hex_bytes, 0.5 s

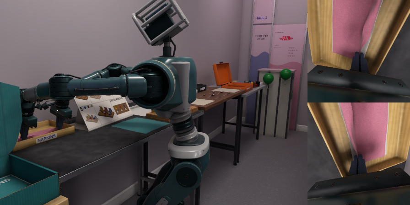R -485 393 1314, -22 97 13, -82 -25 52, 2. L -590 392 1158, -22 96 15, 81 27 -51, 2. Base. Camera 1263, 0 19 98, 100 0 0

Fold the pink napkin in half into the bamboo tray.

800800800800800800CA2800800800800800800C91800800800
